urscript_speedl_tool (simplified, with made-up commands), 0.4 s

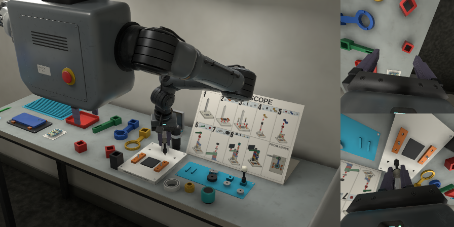R -39 811 1407, 0 98 20, -100 1 -3, 20. L -369 775 1565, 0 100 0, -57 0 -82, 94. Base. Camera 914, -1 44 90, 100 2 0

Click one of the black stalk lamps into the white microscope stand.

right: speedl(in_tool([-0.119, 0.172, 0.031, 0.01, 0.00, 0.14]), a=5)
right: rq_move(226)
left: speedl(in_tool([0.000, 0.000, 0.000, 0.00, 0.00, 0.00]), a=5)
left: rq_move(0)
set_base([0.000, 0.000, 0.000])
